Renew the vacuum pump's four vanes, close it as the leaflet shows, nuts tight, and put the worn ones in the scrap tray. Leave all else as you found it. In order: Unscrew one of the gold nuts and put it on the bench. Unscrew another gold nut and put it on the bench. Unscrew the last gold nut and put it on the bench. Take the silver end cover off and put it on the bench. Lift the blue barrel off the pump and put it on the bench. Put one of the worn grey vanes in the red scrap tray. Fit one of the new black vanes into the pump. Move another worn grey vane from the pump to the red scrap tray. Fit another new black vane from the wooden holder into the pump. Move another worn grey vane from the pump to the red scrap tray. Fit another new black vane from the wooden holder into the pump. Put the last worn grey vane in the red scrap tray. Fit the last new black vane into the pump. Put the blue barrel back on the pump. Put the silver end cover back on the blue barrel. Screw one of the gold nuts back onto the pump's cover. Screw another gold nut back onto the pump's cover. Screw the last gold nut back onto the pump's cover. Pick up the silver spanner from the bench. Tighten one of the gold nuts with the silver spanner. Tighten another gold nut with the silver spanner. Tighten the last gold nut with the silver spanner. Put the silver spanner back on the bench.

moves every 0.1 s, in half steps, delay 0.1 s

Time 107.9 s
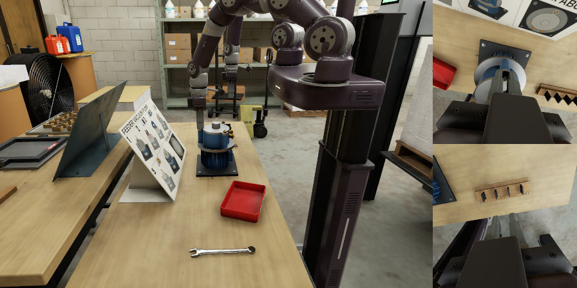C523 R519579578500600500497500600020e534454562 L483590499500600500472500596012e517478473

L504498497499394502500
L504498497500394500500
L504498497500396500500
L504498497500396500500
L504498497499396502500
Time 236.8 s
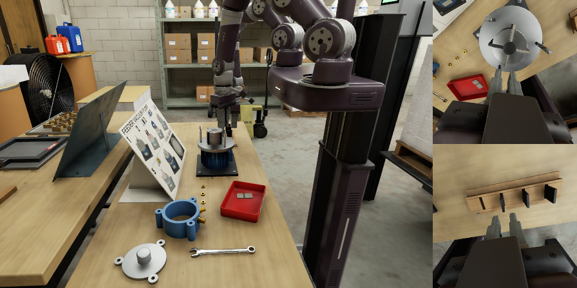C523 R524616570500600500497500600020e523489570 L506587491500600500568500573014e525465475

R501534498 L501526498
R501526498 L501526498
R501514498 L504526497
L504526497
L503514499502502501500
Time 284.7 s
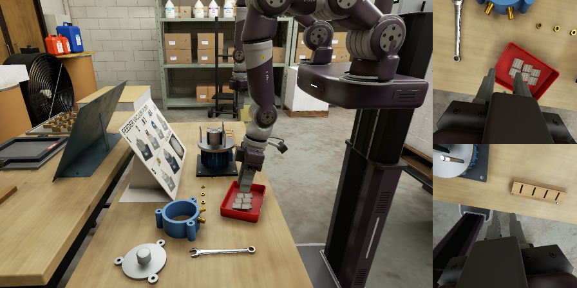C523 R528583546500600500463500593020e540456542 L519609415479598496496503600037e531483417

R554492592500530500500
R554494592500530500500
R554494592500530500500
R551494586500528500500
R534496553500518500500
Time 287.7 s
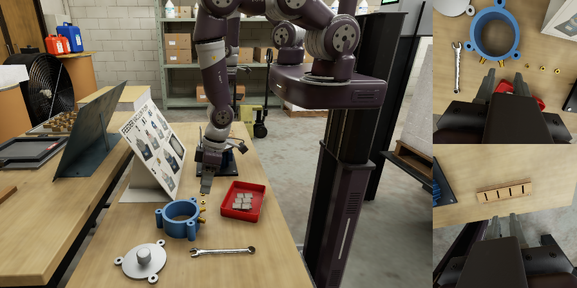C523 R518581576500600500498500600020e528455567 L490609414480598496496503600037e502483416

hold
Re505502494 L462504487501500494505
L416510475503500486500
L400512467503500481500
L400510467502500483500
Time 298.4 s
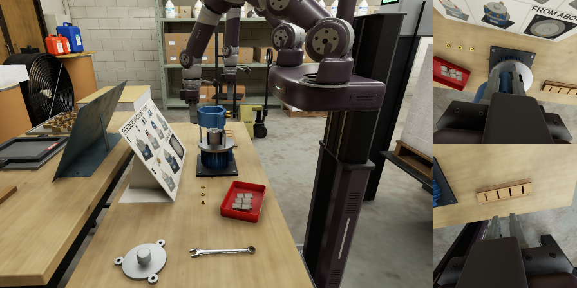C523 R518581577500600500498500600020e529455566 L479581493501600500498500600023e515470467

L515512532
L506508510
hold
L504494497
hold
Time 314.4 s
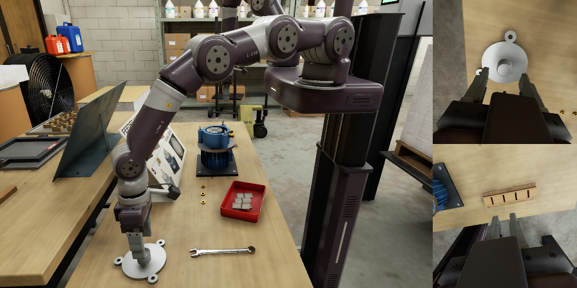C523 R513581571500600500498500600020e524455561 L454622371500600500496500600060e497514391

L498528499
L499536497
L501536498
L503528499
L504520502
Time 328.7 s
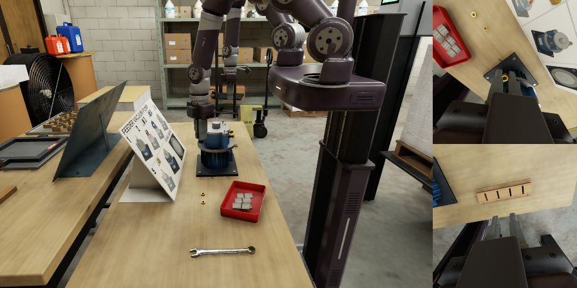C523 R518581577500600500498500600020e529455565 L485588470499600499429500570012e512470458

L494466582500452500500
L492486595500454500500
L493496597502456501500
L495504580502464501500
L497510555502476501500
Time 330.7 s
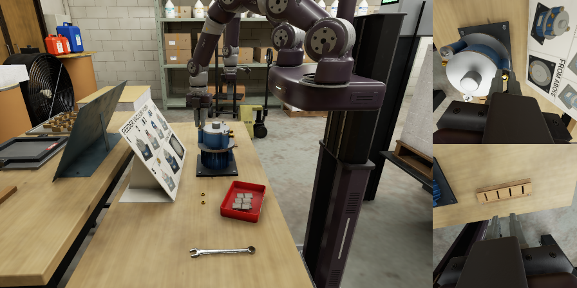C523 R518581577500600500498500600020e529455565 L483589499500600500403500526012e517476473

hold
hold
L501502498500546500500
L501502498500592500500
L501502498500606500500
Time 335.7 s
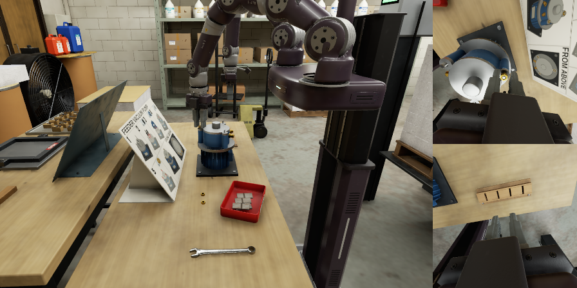C523 R518581577500600500498500600020e529455565 L483590499500600500407501536020e516477474

L502498496499396502500
L501498498500402500500
L501498498502440501500
L501498498501480503500
L503498499
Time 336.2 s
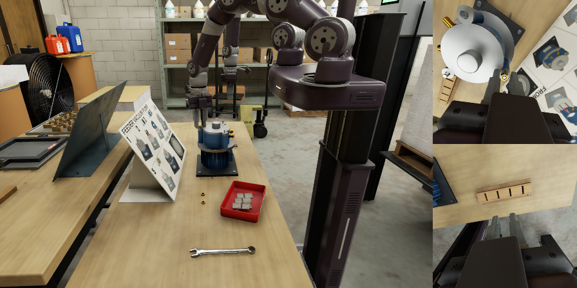C523 R518581577500600500498500600020e529455565 L483590499500600500408500461020e517477473

L503498499500500500480
hold
hold
hold
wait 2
L501500498500546500500
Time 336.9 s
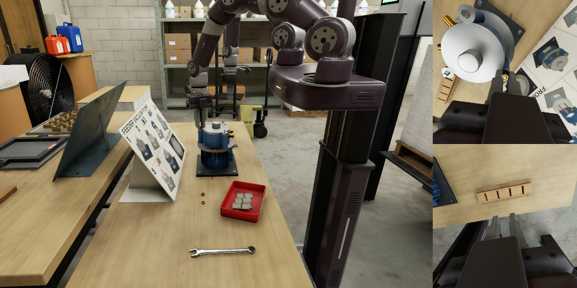C523 R518581577500600500498500600020e529455565 L483590499500600500408500460012e517477474

L501500498500590500500
L501500498500604500500
L501500498501606498500
L501500498501606498500
L499500497502606501500
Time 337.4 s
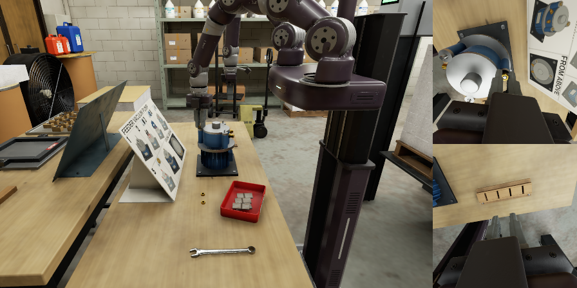C523 R518581577500600500498500600020e529455565 L483590499500600500409500541012e517477474

L499500497502606501500
L499500497500606500500
L499500497500606500500
L498500499500606500500
L498500499500606500500
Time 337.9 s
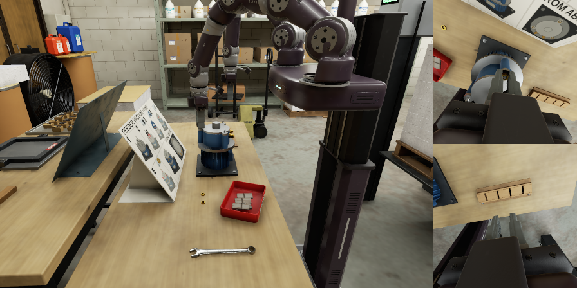C523 R518581577500600500498500600020e529455565 L483590499500600500496500600012e517477474

L498500499502608501500
L498500499502608501500
L498500499500606500500
L499500502500606500500
L499500502502606501500
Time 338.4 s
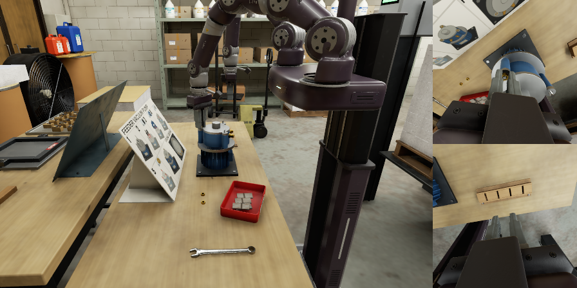C523 R518581577500600500498500600020e529455565 L483590499500600500576500565012e517477473

L499500502503606499500
L499500502503606499500
L499500502502606501500
L501500503502606501500
L502500501502606501500
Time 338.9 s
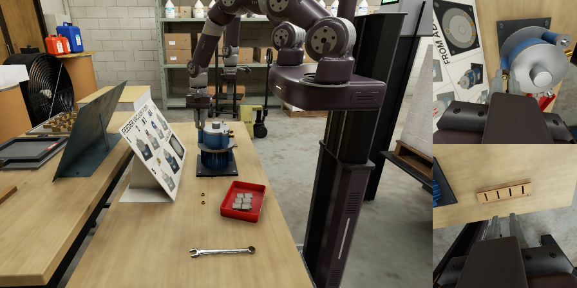C523 R518581577500600500498500600020e529455565 L483590499501600499592499461012e517478473

L502500501502606501500
L502500501503606499500
L502500501503608499500
L502500501503608499500
L502500501502598501510
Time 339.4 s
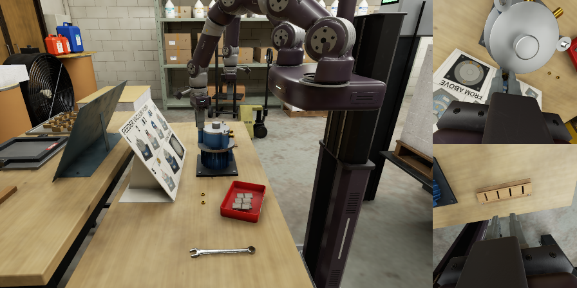C523 R518581577500600500498500600020e529455565 L483590499500600500525499403012e517478473

L503500499502560501508
L503500499502522501500
hold
hold
hold
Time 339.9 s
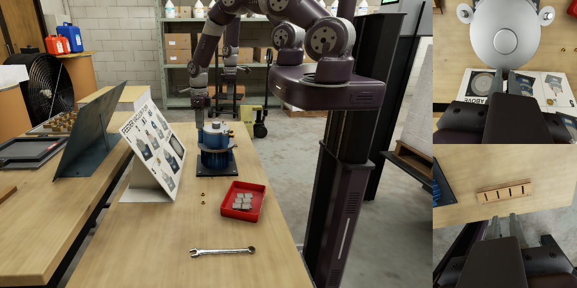C523 R518581577500600500498500600020e529455565 L483590499500600500488500401012e517478473

hold
hold
L503498499500492500500
L503498499500454500500
L501498498500416500500
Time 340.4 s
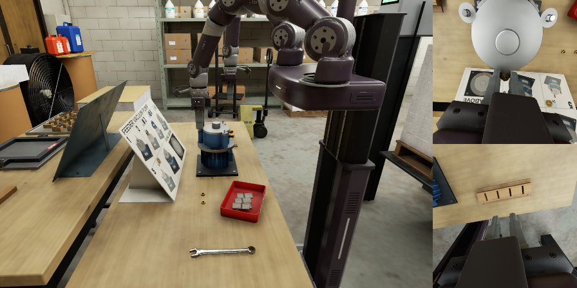C523 R518581577500600500498500600020e529455565 L483590499500600500503500400020e517478473

L502498496500398500500
Re500502500 L504498497500394500500e494496504
L503498499500394500500
L501498498500396500500
L502498496498396499500
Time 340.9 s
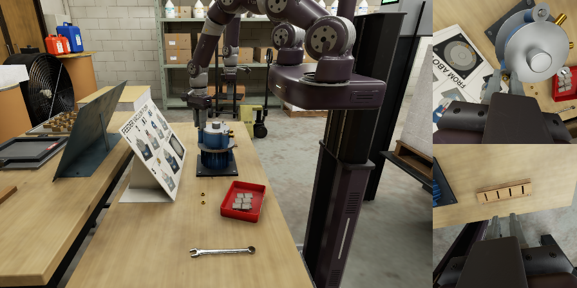C523 R518581577500600500498500600020e529455565 L483590499500600501580500440020e516477474

L504498497498394499500
L504500497499394502500
L501498498499396502500
L501498498500396500500
L503498499500396500500
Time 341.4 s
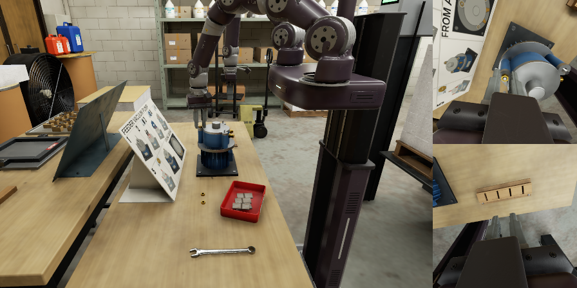C523 R518581577500600500498500600020e529455565 L483590499500600500594500535020e516477474

L503498499500394500500
L501498498500394500500
L502498496500396500500
L504498497499396502500
L503498499499394502500
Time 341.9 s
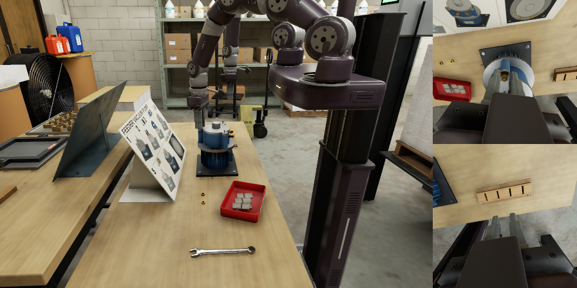C523 R518581577500600500498500600020e529455565 L483590499500600500521500598020e516477474

L503498499500396500500
L501498498500396500500
L501498498500394500500
L504498497500394500500
L504498497499396502500
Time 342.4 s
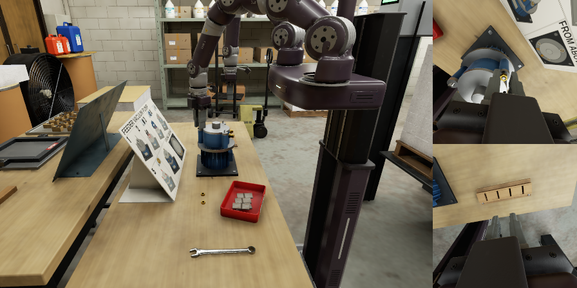C523 R518581577500600500498500600020e529455565 L483590499500600500428500569020e516477474

L501498498499396502500
L501498498499394502500
L504498497500394500500
L503498499500404500500
L501498498499440502500
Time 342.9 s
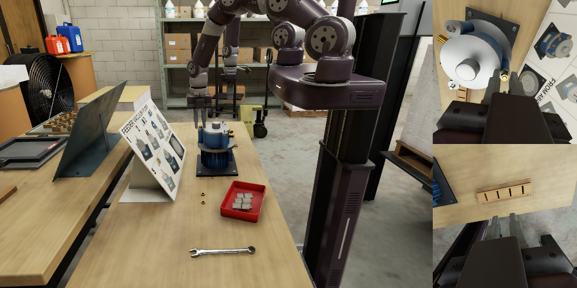C523 R518581577500600500498500600020e529455565 L483590499501600500403501477020e517477474

hold
L504498497502498501500
L504498497502500501480
L501498498500500500500
L501500498
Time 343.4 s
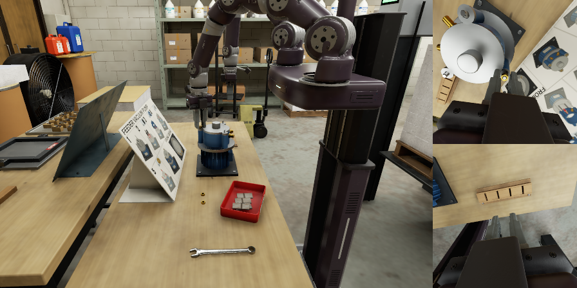C523 R518581577500600500498500600020e529455565 L483590499500600500408500460012e517477473

hold
hold
hold
L501500498500546500500
L501500498500590500500
L501500498502604501500
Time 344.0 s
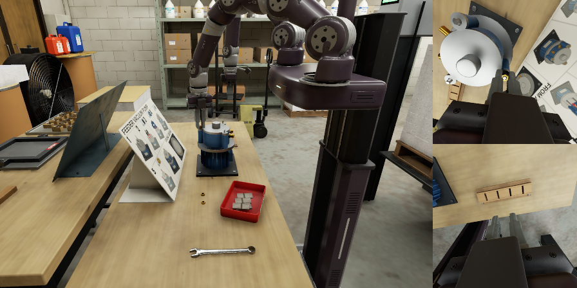C523 R518581577500600500498500600020e529455565 L483590499500600500401500483012e517477474

L501500498502606501500
L501500498500606500500
L501500498500606500500
L501500498501608498500
L501500498501608498500
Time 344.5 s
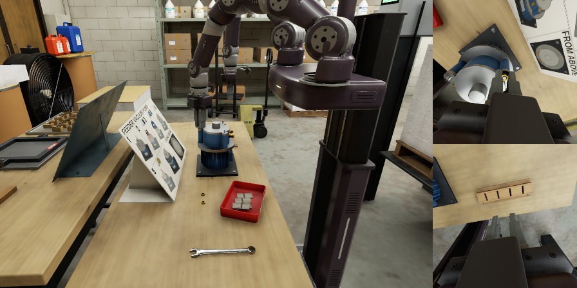C523 R518581577500600500498500600020e529455565 L483590499500600500440500580012e517477473

L500500500502606501500
L500500500502606501500
L500500500500606500500
L500500500500606500500
L500500500502606501500
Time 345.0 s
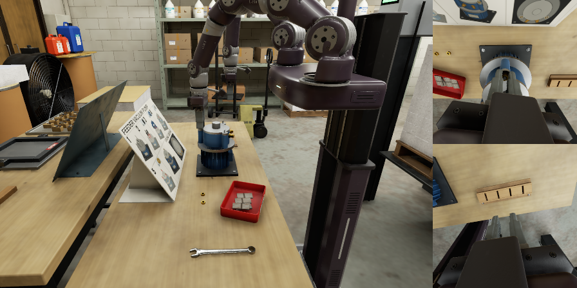C523 R518581576500600500498500600020e529455565 L483590499500600500526500597012e517478473

L500500500503606499500
L500500500501606498500
L500500500500608500500
L500500500502608501500
L500500500502606501500
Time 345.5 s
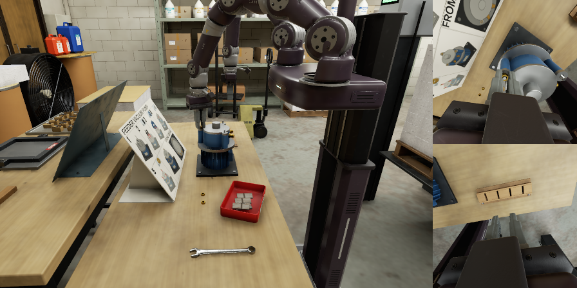C523 R518581577500600500498500600020e529455565 L483590499501600500596500529012e517478473

L500500500502606501500
L500500500502606501500
L502500501503606499500
L502500501503606499500
L502500501502606501500
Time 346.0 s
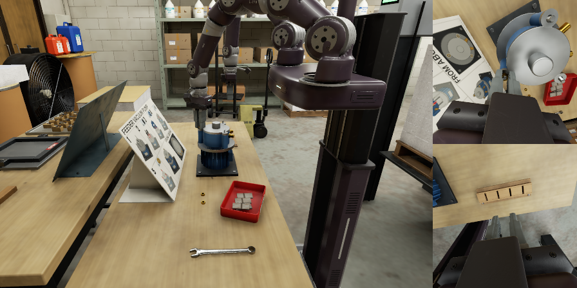C523 R518581576500600500498500600020e529455565 L483590499501600500576500435012e517478473

L502500501502608501500
L502500501502608501500
L502500501502600501510
L503500499500562500508
hold
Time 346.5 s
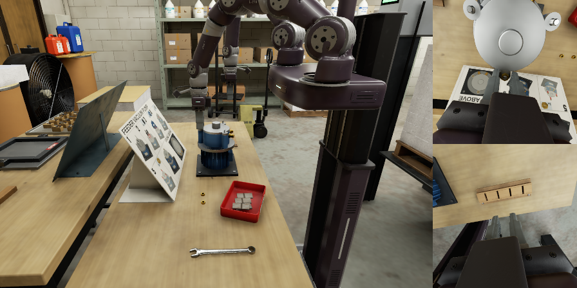C523 R518581577500600500498500600020e529455565 L483590499500600500492500400022e517478473

L501498498
L501498498502492501500
L502498496502456501500
L504498497500416500500
L503498499500398500500
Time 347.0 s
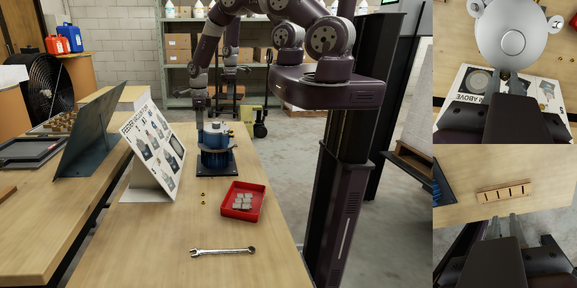C523 R518581577500600500498500600020e529455565 L483591499500600500512500401020e517478473

L503498499500394500500
L501498498500394500500
L501498498500396500500
L502498496499396502500
L504498497497396501500
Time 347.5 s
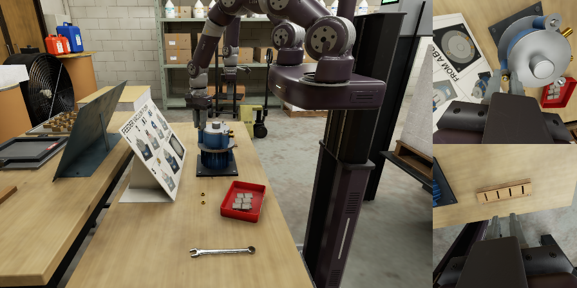C523 R518581577500600500498500600020e529455565 L483591499500600501590500457020e517478473

L503498499500394500500
L503498499500394500500
L501498498500396500500
L501500498500396500500
L504500497500394500500
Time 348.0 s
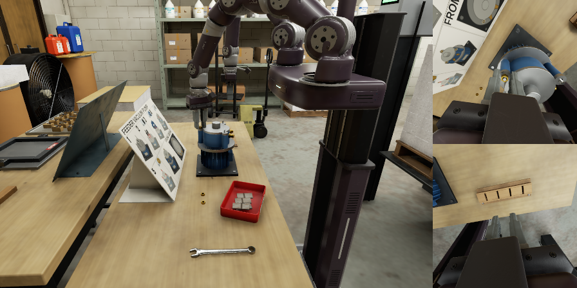C523 R518581577500600500498500600020e529455565 L483590499500600500585500553020e517478473

L504498497500394500500
L503498499500396500500
L501498498500396500500
L502498496500394500500
L502498496499394502500
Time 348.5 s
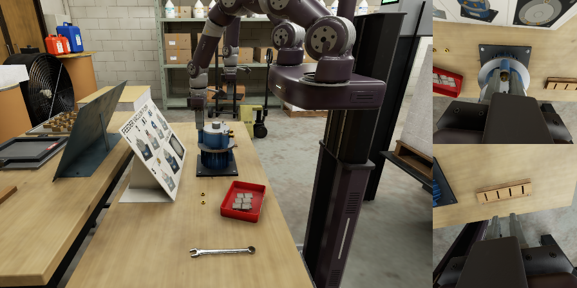C523 R518581577500600500498500600020e529455565 L483591499500600500500500600020e517478473

L503498499499396502500
L503498499500396500500
L503498499500396500500
L501498498500394500500
L501498498499394502500
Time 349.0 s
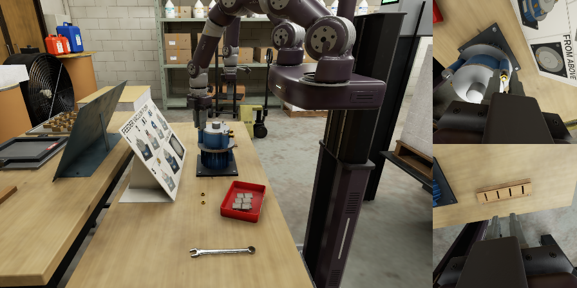C523 R518581577500600500498500600020e529455565 L483591499500600500416500554020e517478473

Re500502500 L502498496499396502500e496496504
L504498497499396502500
L503498499500402500500
L503498499502440501500
hold
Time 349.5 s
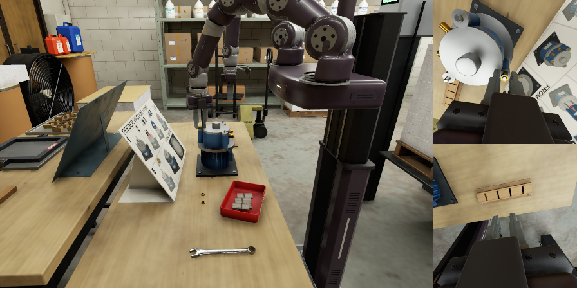C523 R518581577500600500498500600020e529455565 L483591499500600500407500464020e517478474

L501498498500498500500
L501498498500500500480
hold
hold
hold
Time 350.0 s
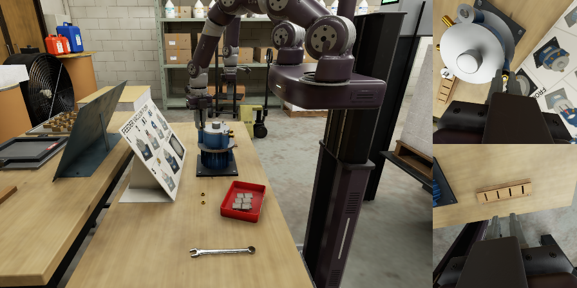C523 R518581577500600500498500600020e529455565 L483591499500600500408500460012e517478473

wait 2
L501500498500544500500
L501500498500590500500
L501500498500604500500
L501498498500606500500
L501498498502606501500
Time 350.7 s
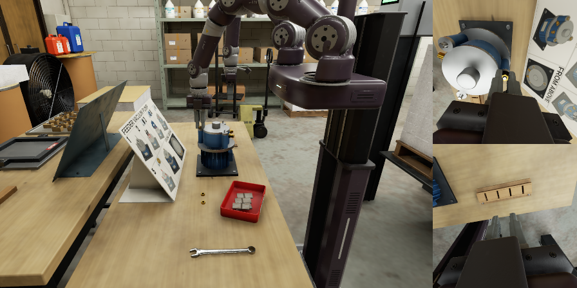C523 R518581577500600500498500600020e529455565 L483591499500600500403500522012e517478474

L499498497502606501500
L499498497500606500500
L499498497500606500500
L499498497500606500500
L498498499500606500500
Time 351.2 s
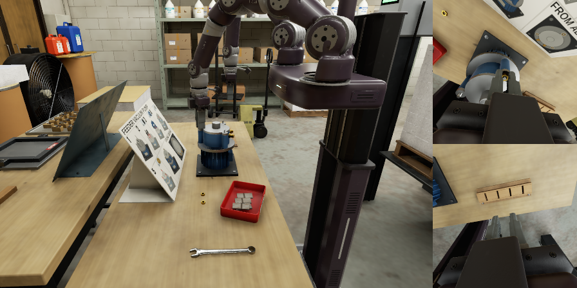C523 R518581577500600500498500600020e529455565 L483591499500600500467500594012e517478473

L498498499500606500500
L498498499502606501500
L498498499502606501500
L498498499500606500500
L499498502500606500500
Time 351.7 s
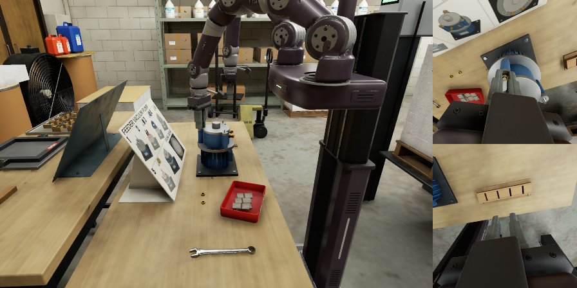C523 R518581577500600500498500600020e529455565 L483591499500600500562500579012e517478473

L499498502502606501500
L499498502502606501500
L499498502502606501500
L499498502502606501500
L501498503503606499500
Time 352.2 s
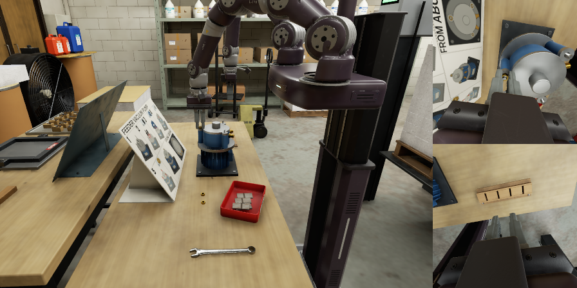C523 R518581576500600500498500600020e529455565 L483591499500600500599500490012e517478473

L502498501503606499500
L502498501502606501500
L502498501502606501500
L502498501502606501500
L502498501503606499500
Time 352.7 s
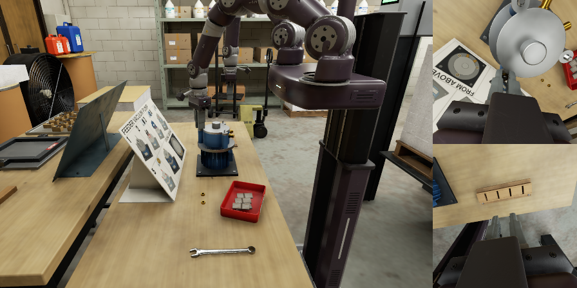C523 R518581577500600500498500600020e529455565 L483591499500600500544499410012e517478473

L502498501503598499510
L503498499502560501508
hold
L504498497500502500500
L501498498500492500500
